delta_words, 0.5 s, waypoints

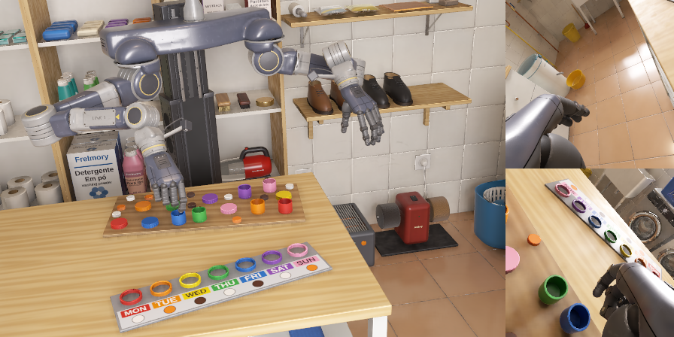R -235 639 1242, 0 100 0, 49 0 -87, 36, tips 15 12 112, 15 82 113, 6 44 74, -10 40 66, -22 39 60. L 253 579 1498, 0 100 0, -47 0 89, 96, tips 15 12 123, 21 -106 124, 4 -106 125, -13 -107 122, -28 -104 102. Base. Camera 691, -3 40 91, 100 7 0

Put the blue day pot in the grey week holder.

R right 2 down 30 near 1 close 16t501508494i501487494m501500500r500500500l500500500 L right 0
